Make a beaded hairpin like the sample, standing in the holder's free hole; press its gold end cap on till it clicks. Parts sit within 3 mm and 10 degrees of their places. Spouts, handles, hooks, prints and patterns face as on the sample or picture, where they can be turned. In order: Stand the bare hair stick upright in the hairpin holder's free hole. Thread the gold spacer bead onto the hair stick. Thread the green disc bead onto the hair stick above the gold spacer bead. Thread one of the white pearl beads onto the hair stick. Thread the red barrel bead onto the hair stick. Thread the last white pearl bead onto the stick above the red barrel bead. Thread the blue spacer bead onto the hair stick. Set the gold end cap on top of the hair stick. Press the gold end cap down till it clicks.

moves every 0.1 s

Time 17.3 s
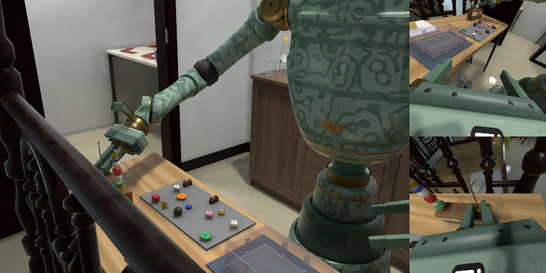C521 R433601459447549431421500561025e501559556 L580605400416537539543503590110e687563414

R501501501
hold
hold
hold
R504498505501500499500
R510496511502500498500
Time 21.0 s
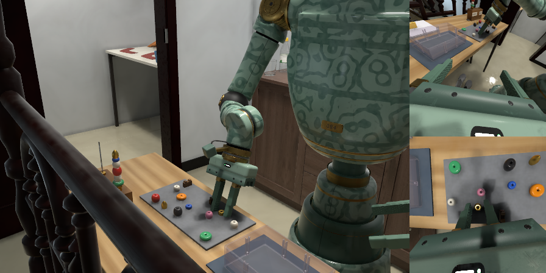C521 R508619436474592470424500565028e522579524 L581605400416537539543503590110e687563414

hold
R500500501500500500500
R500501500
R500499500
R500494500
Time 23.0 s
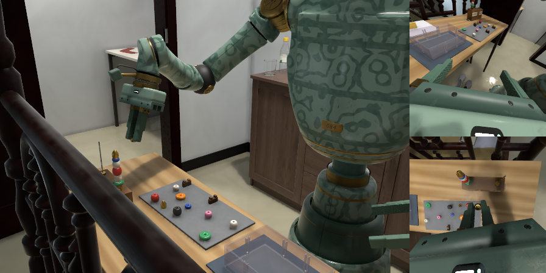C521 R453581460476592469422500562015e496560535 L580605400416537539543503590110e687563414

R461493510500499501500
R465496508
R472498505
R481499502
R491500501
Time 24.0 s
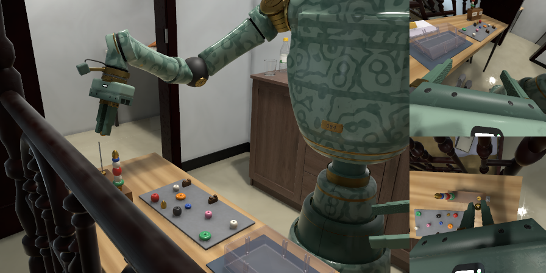C521 R435579463476592469420499561015e492554532 L580605400416537539543503590110e687563414

R500499499
R497500496
R494501492
R494503491
R496505493
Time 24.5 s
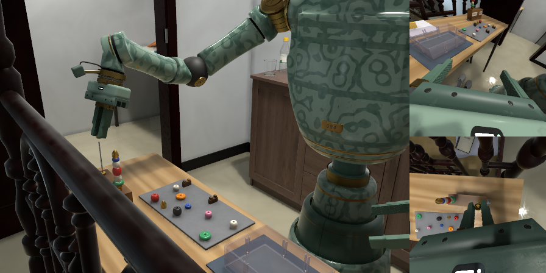C521 R433580460476592469420499561015e491553529 L580605400416537539543503590110e687563414

R498507497
R500509499
R500516501
R500522500
R500528500
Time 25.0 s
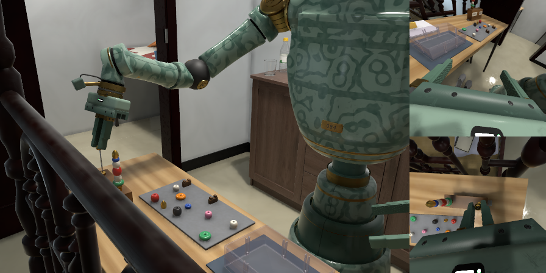C521 R433588459476592469420500561015e493555528 L580605400416537539543503590110e687563414

R500530501
R500530501e509510499
R500528501e508510498
R500520500
R500512500500500500515
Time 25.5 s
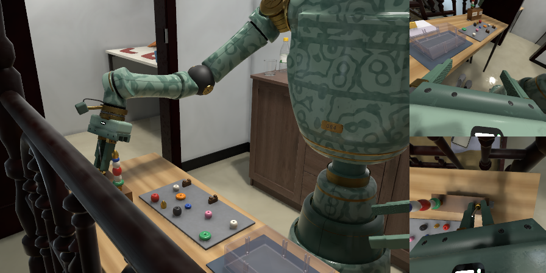C521 R432602460476592469420500561020e496559528 L580605400416537539543503590110e687563414

R500505500
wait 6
R501499500
hold
hold
hold
R504498505
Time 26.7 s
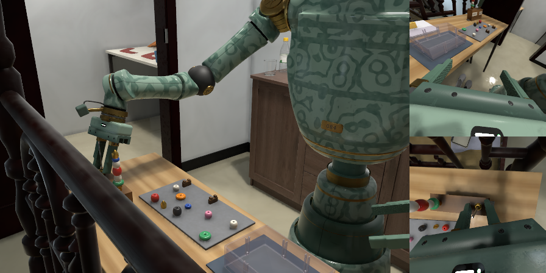C521 R433603460476592469420500561030e496560528 L580605400416537539543503590110e687563414

R509496510500499500500
R518494515500497500500
R527493514500496500505
R535496498500496500500
R539499477501495499510
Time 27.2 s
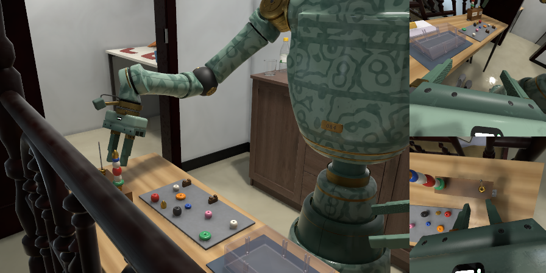C521 R444600464477592467418499557035e499563538 L580605401416537539543503590110e687563414

R540502465501495499500e510510481
R539502462500495499504e511511477
R540503463500495499500e511510476
R539503463501495500500e511508476
R538505463501495500500e512507475
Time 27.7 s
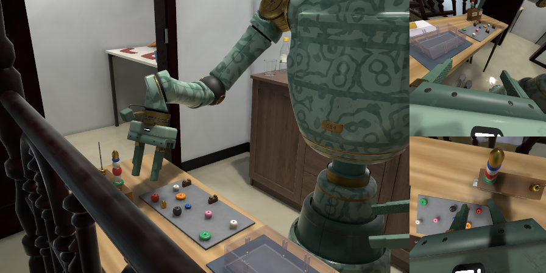C521 R464602445481592467413499549044e505568526 L580605401416537539543503590110e687563414

R538506463500495500500e513506474
R539507464500495500500e514506474
R539508464500495500503e515505474
R538509464500495499500e515503473
R537508464500495499500e515501473
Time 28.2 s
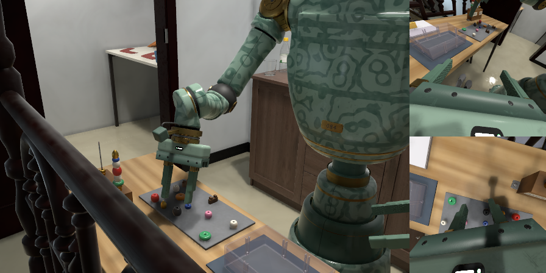C521 R485606426484593466409500541047e512571512 L580605400416537539543503590110e687563414

R535508468500495500500e514500475
R530507472500496500500e513500479
R521505480499497500500e510499485
R514503488499498500500
R507501495
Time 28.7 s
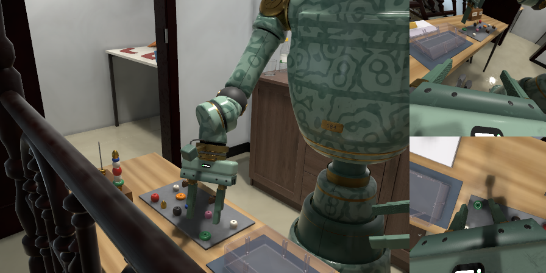C521 R498609413487593465406500535047e518570502 L581605400416537539543503590110e687563414

hold
hold
hold
hold
R499506501500500500495
R499513502500500500491
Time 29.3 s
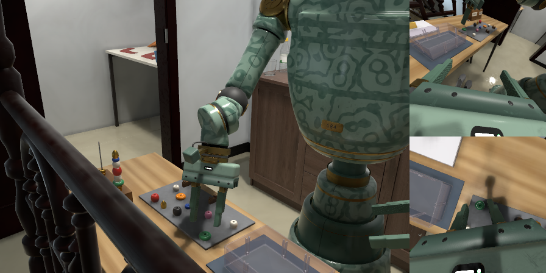C521 R499611413487593464406500535038e519570502 L581605400416537539543503590110e687563414

R499517502
R500518502
R500516501
R500512501
R500506500
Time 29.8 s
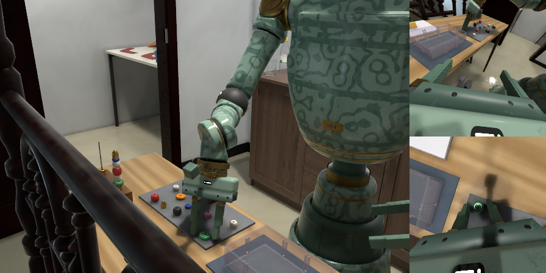C521 R499619413487593464406500535038e519571503 L581605400416537539543503590110e687563414

hold
hold
R500499500500500500461
hold
hold
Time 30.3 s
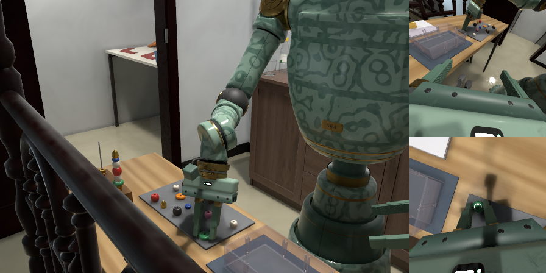C521 R499619413487593465406500535025e519571503 L581605400416537539543503590110e687563414

hold
R501498500
R501494500
R500487501
R496476504
R492468508500501500500
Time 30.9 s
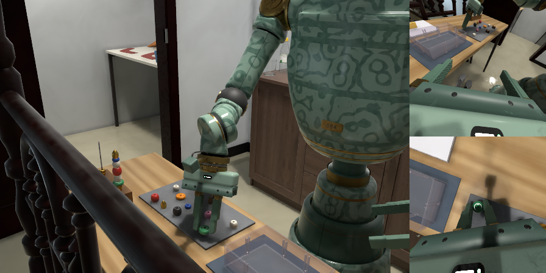C521 R498614414487592464406500535025e518571504 L581605400416537539543503590110e687563414

R483466516500503500500
R474468524501504500500e488498512
R468473530501505499500e487498516
R465477534500505499500e485497520
R464479535500506500500e483495522
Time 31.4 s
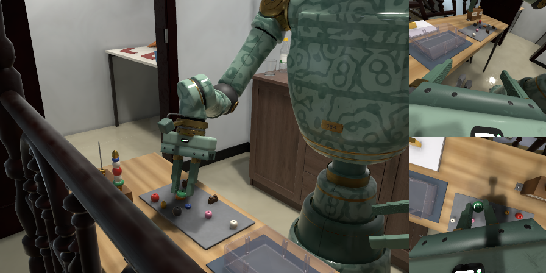C521 R485598426485593465409501542025e511570511 L581605400416537539543503590110e687563414

R464479535501506500500e483494520
R464478534501506500500e483492519
R464478534500505500500e484490519
R464478534500505500500e484489519
R464479534500506500500e484488518
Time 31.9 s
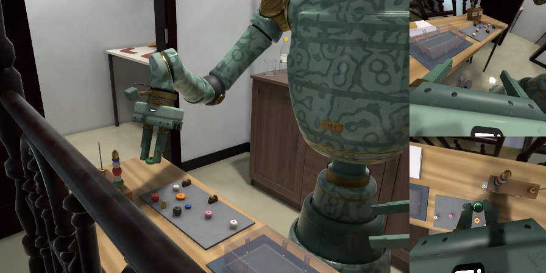C521 R465587444481593467414500550025e503565522 L581605400416537539543503590110e687563414

R463480533500506500500e484488517
R463482532500505500500e486487515
R465487528501504500500
R468491522500504501500
R470495518500504501500
